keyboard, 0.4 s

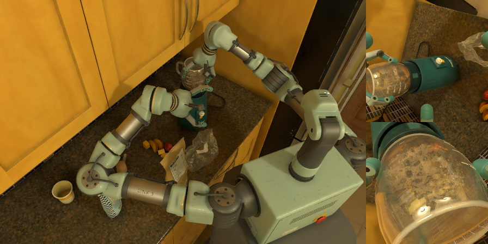R 59 889 973, -30 94 16, -83 -34 43, 104, tips 0 -61 147, 52 31 147, -52 28 146. L 61 822 732, 59 64 49, 25 43 -87, 126, tips 0 71 147, 62 -36 146, -61 -36 147. Base. Camera 2105, 1 78 62, 100 -1 0

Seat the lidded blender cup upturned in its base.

R> f7 w1 x15
